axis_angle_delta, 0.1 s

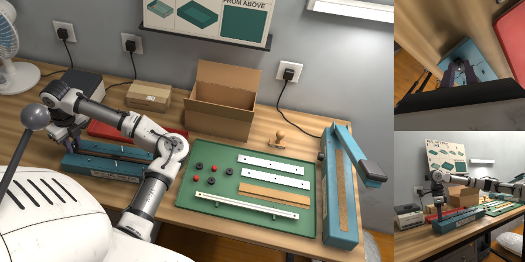R 643 310 82, -1 -1 -100, 94 -35 -1, 23. Base. Camera 58 -219 945, 66 14 -74, 26 -97 5

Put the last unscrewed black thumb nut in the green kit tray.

position: 0.0 0.0 0.0; rotation: 0.04 0.03 1.00 2.7; gripper: 1.4
base: 0.0 0.0 0.0
